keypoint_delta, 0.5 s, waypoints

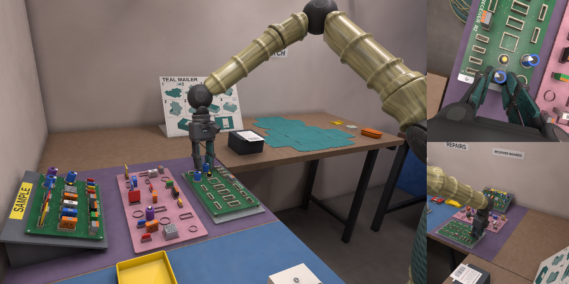R -7 410 827, 11 96 -24, -90 0 -44, 29. Base. Camera 448, 2 37 93, 100 -6 0

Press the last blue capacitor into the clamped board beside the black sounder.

R509493483488506524489506524
